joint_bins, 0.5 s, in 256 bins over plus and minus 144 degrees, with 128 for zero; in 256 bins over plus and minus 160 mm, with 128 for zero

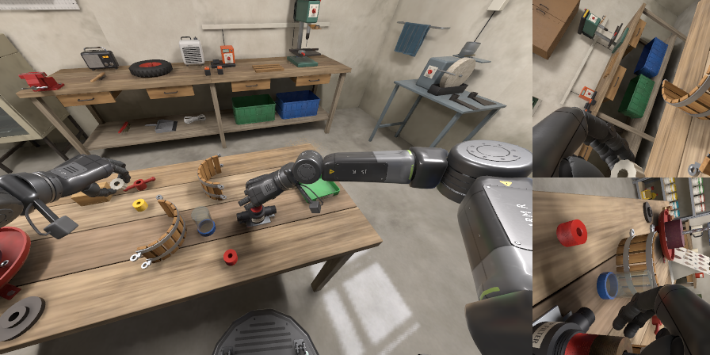R joints 93 37 -105 106 -77 29 108, 460 0 117, 50 26 -83, -46 89 0, 50, tips 15 14 125, 23 79 125, 7 79 125, -10 40 66, -21 39 60. L joints 128 96 -121 129 60 -41 11, 446 360 236, 46 15 -88, -79 51 -33, 22, tips 15 -27 124, 24 -64 126, 6 -65 125, -10 -43 56, -22 -42 51. Torso joints 272. Base. Head -4 42. Camera 102 -5 584, 70 -6 -71, -8 -100 1

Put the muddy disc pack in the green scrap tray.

128 128 128 128 128 128 128 97 128 133 128 128 123 128 128 123 128 128 128 128 128 128 128 128 128 128 128 128 128 128 20 128 128 128 128 128 128 128 128 128 128 128 128 128 128 128 128 128 128 128 128 128
